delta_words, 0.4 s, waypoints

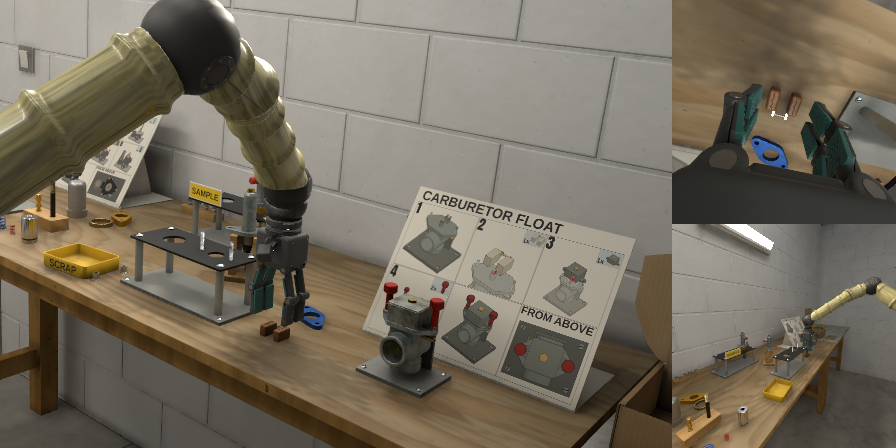R -56 540 1333, 0 100 1, -79 -1 61, 62. Base. Camera 595, 3 27 96, 100 -9 0

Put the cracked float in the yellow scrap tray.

R down 32
